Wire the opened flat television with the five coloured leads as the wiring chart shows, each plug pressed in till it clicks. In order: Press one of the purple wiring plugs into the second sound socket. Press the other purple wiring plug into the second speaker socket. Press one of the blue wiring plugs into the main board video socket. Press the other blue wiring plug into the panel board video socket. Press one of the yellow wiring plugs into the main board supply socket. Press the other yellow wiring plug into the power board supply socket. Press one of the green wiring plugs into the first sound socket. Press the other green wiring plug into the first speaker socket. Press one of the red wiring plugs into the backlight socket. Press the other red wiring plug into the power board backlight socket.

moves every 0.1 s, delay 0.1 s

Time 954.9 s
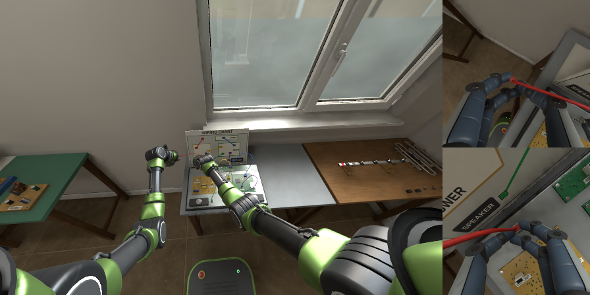C548 R472708395517594530587501450000t500490644i512511646m488495641e523636298 L419690391472591531586510550000t500507642i512485648m488504641e436646281

R498502499t500523488m500490494
R498502497
R500502496
R501502495
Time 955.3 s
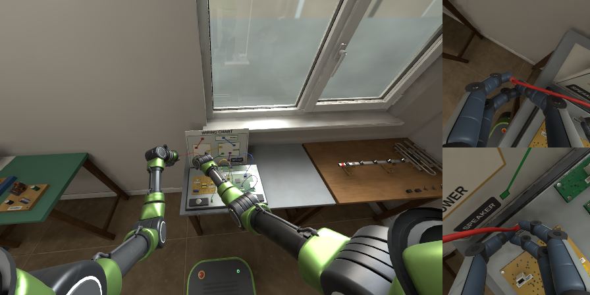C548 R471709395517594531587501450000t500490644i512511645m488495641e522635298 L419690391472591530586510550000t500507642i512485648m488504641e436646281

R503503496
R503503498
R503503499
R503503500
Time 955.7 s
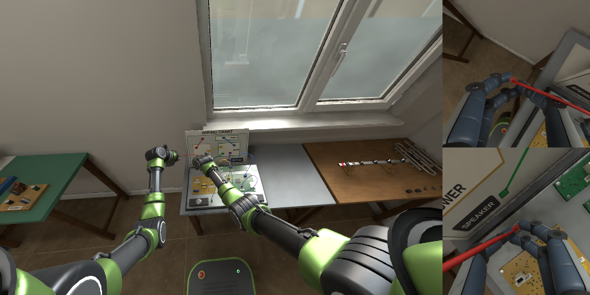C548 R471709394517594531587501450000t500490644i512511645m488494641e523636297 L419690391472591531586510550000t500507642i512485648m488504641e436646281

hold
R502503499
R502504499499500500500
hold
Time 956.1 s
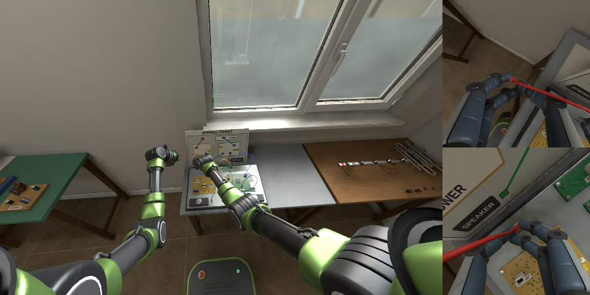C548 R471709395517594531587501450000t500490644i512511645m488494641e523635298 L419690392472591531586510550000t500507642i512485648m488504641e436646281

hold
hold
R503502498501497505500
R504501498502495509500
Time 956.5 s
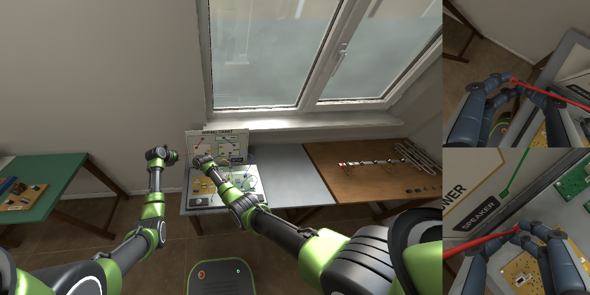C548 R471709395516594531587501451000t500490644i512511645m488494641e523635298 L419690392472591531586510550000t500507642i512485648m488504641e436646281

R505500498502493510500
R504499498501494507500i500470483
R503500499501494503500
R503500499500495501500
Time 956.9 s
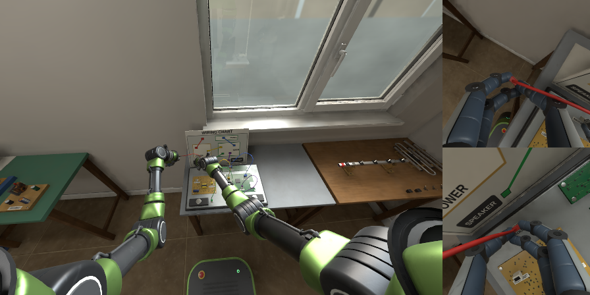C548 R472708394506594533590509457000t500490644i512511645m488494641e527639295 L419690391472591530586510550000t500507642i512485648m488504641e436646281

R502500500
hold
R500501499500501501500
R499501499500504501500
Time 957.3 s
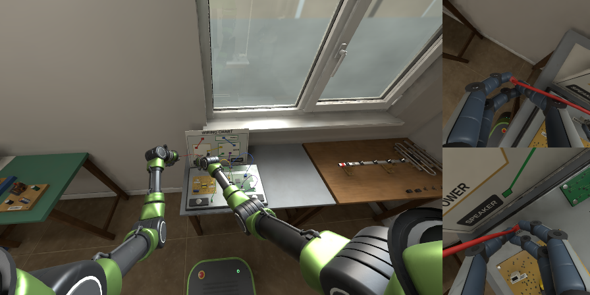C548 R472708394505594533591510459000t500490644i512511645m488494641e527639295 L419690391472591530586510550000t500507642i512485648m488504641e436646281

R500501498
R501501498500503500500
R502501498500500500500
R502501499500498500500
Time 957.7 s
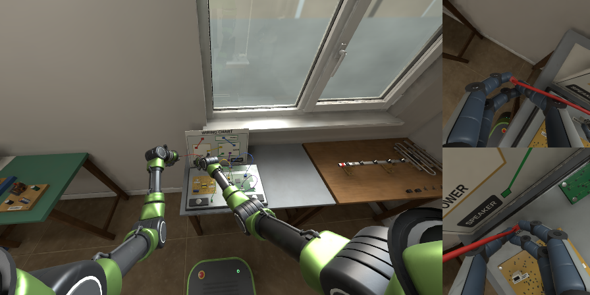C548 R472708394506594533589510456000t500490644i512511645m488494641e527639294 L419690391472591530586510550000t500507642i512485648m488504641e436646281

R502502499
R501503499500499500500
R501503498
R501504498
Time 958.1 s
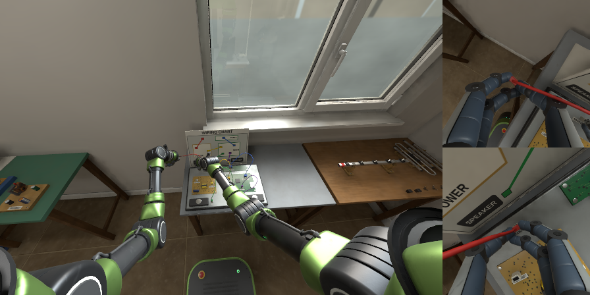C548 R472709394505594534590510457000t500490644i512511645m488494641e527639295 L419690391472591531586510550000t500507642i512485648m488504641e436646281

hold
L501499500
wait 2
R502505498
R502506498
R502507498
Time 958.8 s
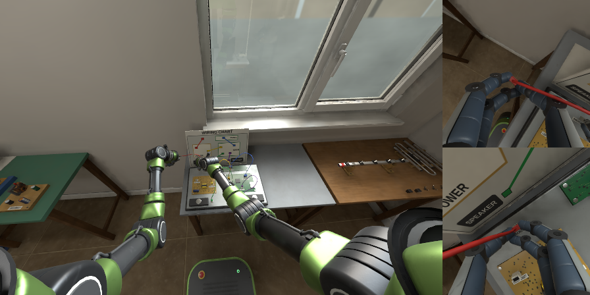C548 R472709395505594534590510457000t500490644i512511645m488494641e527639295 L419690392472591531586510550000t500507642i512485648m488504641e436646281

R502509497
R502510497
R502511497
R502512497
R502513497t500525487i500472485
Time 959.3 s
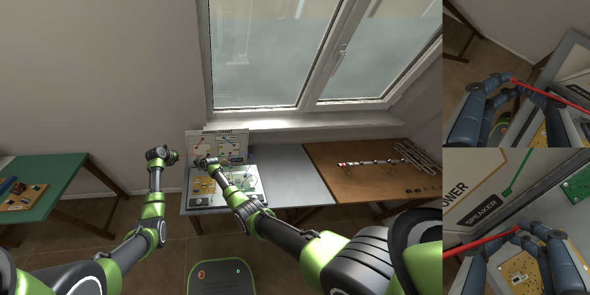C548 R472709395505594534590511457000t500489644i512511644m488494641e527639295 L419690392472591531586510550000t500507642i512485648m488504641e436646282

Rt500528482i500476490
R503512497
hold
Rt500525485i500472487
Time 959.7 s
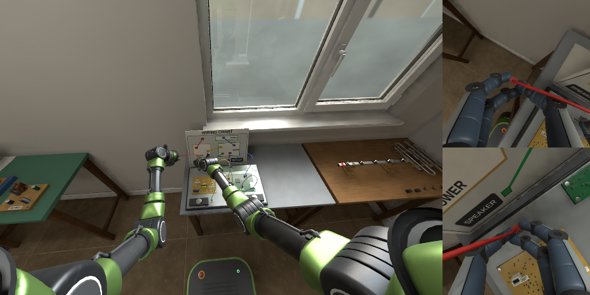C548 R472711395505594534590510457000t500492642i512514647m488494641e526639296 L419690392472591531586510550000t500507642i512485648m488504641e436646282

Rt500522488i500470485
hold
hold
hold
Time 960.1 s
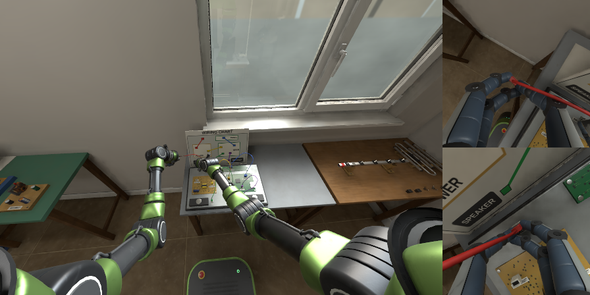C548 R472711394505594534590511458000t500493642i512513647m488494641e527639295 L419690392472591531586510550000t500507642i512485648m488504641e436646281

R503501498
R503497498i500470484
R503490497
R503483496 L501497499
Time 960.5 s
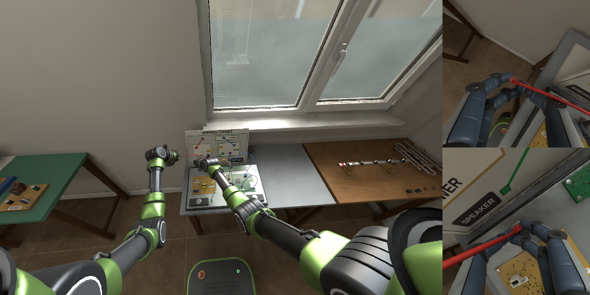C548 R472711394505594533590510457000t500492642i512513647m488494641e527639294 L419690391472591530586510550000t500507642i512485648m488504641e436646281

R500478494500501501500 L503488498499499500500
R498477491t500517491i500473486m500494496 L504477496497498501500
R495476489500500500500t500512495i500477489m500498499 L506463494496499504500
R493473488500499498500t500506499i500482492m500502502 L508452491496501509500
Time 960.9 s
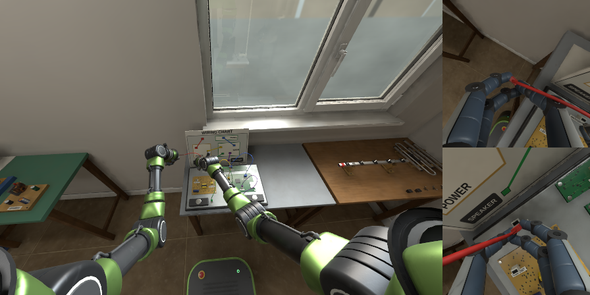C548 R472705392505594533590511457000t500492642i512513647m488495641e528641292 L420686391471591529585511551000t500507642i512485648m488504641e436646281

R491474485500498494500t500507498m500502501 L510444489499503512500
R490476482500497491500 L513441487501505515500
R490479480500496489500 L515440485503505515500
R491481481500496489500 L517441483504504515500
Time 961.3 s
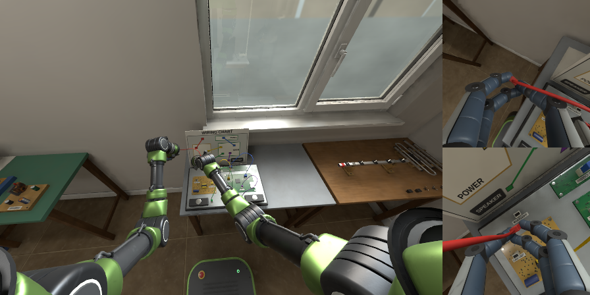C548 R469697387511594534591504459000t500490644i512513647m488496642e527642288 L423667387460586530585523547000t500507642i512485648m488504641e439646282

R492482483500496490500 L518442481505503515500
R494481486500497492500 L520443480505503515500
R496479490500498496500 L523445479504503515500
R497479491500498499500 L526446479504503515500
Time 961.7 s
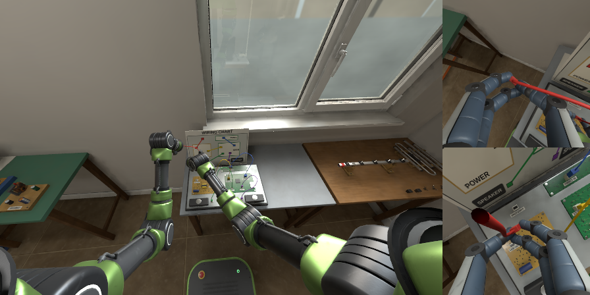C548 R467692383518592534593496463000t500490644i512513647m488497642e525642287 L428652383449579535583533546000t500507642i512485648m488504641e443647281

R497481491499497501500 L529447480504503514500
R497484489499496503500 L531447482504503514500
R496487487498495505500 L533448483504503513500
R495490486498494506500 L534450484504503513500
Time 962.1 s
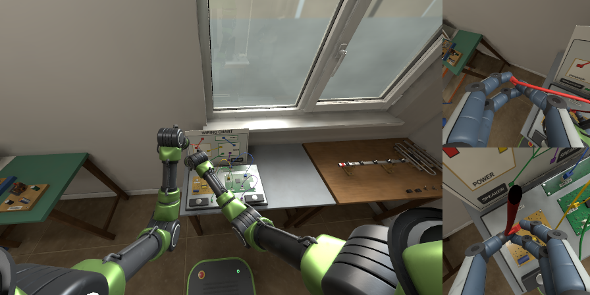C548 R465686380515593534594497466000t500490644i512513647m488497642e525643286 L437633377438567541578544544000t500507642i512485648m488504641e450646282

R495492486497494507500 L531456485504503511500
R495492488498494507500 L528462487504503509500
R495493490498495506500 L523470489503502507500
R496494492499496505500i500482491 L518478491502501505500
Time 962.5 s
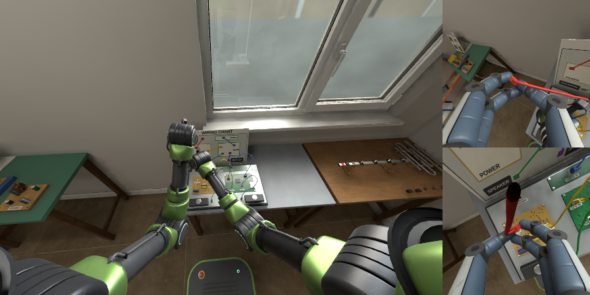C548 R463683376506594532596503472000t500490644i512513647m488497642e527645284 L446620373433558546574550544000t500507642i512485648m488504641e456644284

L512486494
L506492496501500502500
hold
hold
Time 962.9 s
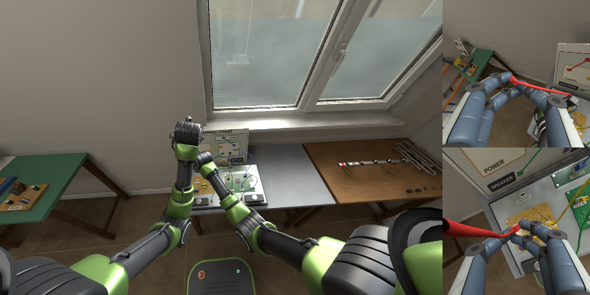C548 R462683375503595532596506474000t500490644i512512647m488497642e528645283 L449617372432556547573552544000t500507642i512485648m488504641e458643285

hold
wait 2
Rt500504498i500490496
Rt500501500i500499500
Rt500499500i500501500m500502500
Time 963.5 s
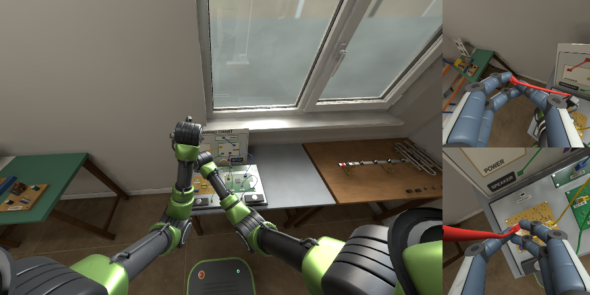C548 R462683375503595532596506474000t500489644i512513647m488496642e528645283 L449617372432556547573552544000t500507642i512485648m488504641e458643285

Rt500497500i500502500m500503500
Rt500496500i500503499m500505501
Rt500492500i500507499m500515502
Rt500490501i500510500m500521504
